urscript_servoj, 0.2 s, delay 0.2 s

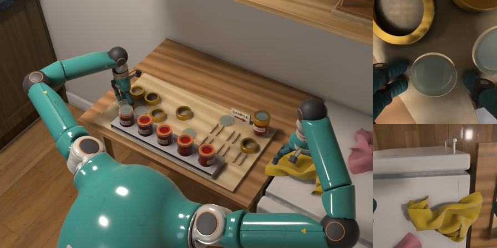R joints 152 103 -86 113 122 -113 -43, 375 -344 236, 0 1 -100, 0 100 1, 126, tips 0 -75 146, 12 74 147, -12 74 147. L joints 104 101 -75 105 -79 85 -86, 477 416 29, 1 2 -100, -43 -90 -2, 61, tips 0 40 145, 12 -38 147, -12 -38 146. Torso joints 363. Base. Camera -513 -597 1383, 55 40 -73, 56 -83 -4
servoj([2.6460, 1.8019, -1.4945, 1.9679, 2.1317, -1.9747, -0.7481]) # right
rq_move(0) # right
set_thumb([0.000, -0.075, 0.146]) # right
set_index([0.012, 0.074, 0.147]) # right
set_middle([-0.012, 0.074, 0.147]) # right
servoj([1.8155, 1.7541, -1.3048, 1.8299, -1.3748, 1.4827, -1.5065]) # left
rq_move(132) # left
set_thumb([0.000, 0.040, 0.145]) # left
set_index([0.012, -0.038, 0.147]) # left
set_middle([-0.012, -0.038, 0.146]) # left
set_torso([0.363])
set_base([0.000, 0.000, 0.0000])

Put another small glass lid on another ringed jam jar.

servoj([2.6459, 1.8009, -1.4945, 1.9671, 2.1316, -1.9748, -0.7479]) # right
servoj([1.8110, 1.7532, -1.3072, 1.8286, -1.3776, 1.4767, -1.5083]) # left
rq_move(149) # left
set_thumb([0.000, 0.034, 0.145]) # left
set_index([0.012, -0.033, 0.147]) # left
set_middle([-0.012, -0.033, 0.146]) # left
set_base([0.000, 0.000, -0.0001])
